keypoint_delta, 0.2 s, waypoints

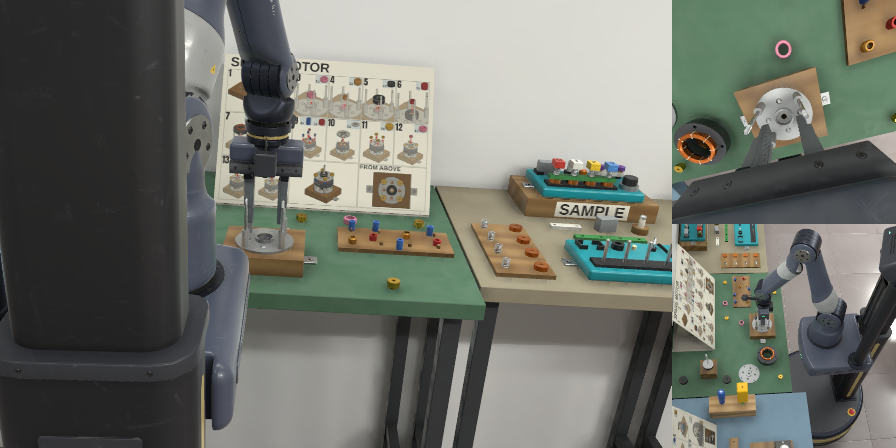R -84 413 1010, 0 100 0, 100 0 2, 37. Base. Camera 491, 3 38 92, 100 -7 0

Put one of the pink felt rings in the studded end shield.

R501456502499500501499501501 B499500500
